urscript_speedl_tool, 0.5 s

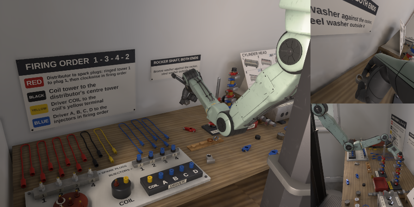R 184 602 1347, -27 94 22, 63 -1 78, 10, tips 22 36 128, 24 75 131, 8 54 76, -13 50 68. Base. Camera 1501, 1 41 91, 100 -2 0

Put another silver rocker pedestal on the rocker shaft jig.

speedl(in_tool([0.004, 0.000, -0.011, 0.00, 0.00, 0.00]), a=5)
rq_move(255)
set_thumb([0.000, 0.000, 0.000])
set_index([0.000, 0.000, 0.000])
set_middle([0.000, 0.000, 0.000])
set_ring([0.000, 0.005, -0.003])
set_base([0.000, 0.000, 0.000])
